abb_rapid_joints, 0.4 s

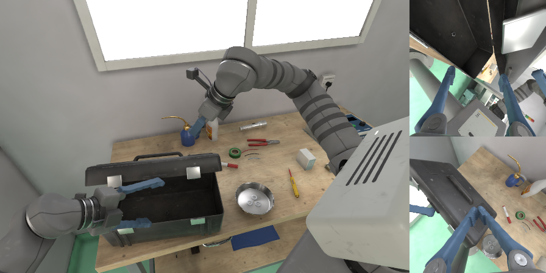R joints 110 32 -69 115 -136 126 16, 485 -71 351, 51 12 -85, 36 -93 9, 0. L joints 104 66 -98 116 -59 63 27, 448 132 221, -1 -81 -59, 15 -59 80, 112. Camera 86 247 726, 59 -52 -62, -68 -73 -2
T_ROB_R: MoveAbsJ [109.8,31.8,-68.8,115.3,-135.8,126.4,15.8], vmax, fine, tool0;
T_ROB_R: g_MoveTo 0.0;
T_ROB_L: MoveAbsJ [104.2,66.4,-98.4,116.0,-58.8,63.5,26.9], vmax, fine, tool0;
T_ROB_L: g_MoveTo 111.7;

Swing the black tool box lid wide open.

T_ROB_R: MoveAbsJ [109.5,37.0,-67.9,121.5,-135.6,127.4,18.3], vmax, fine, tool0;
T_ROB_R: g_MoveTo 0.3;
T_ROB_L: MoveAbsJ [109.5,50.8,-97.0,98.4,-58.7,76.3,31.3], vmax, fine, tool0;
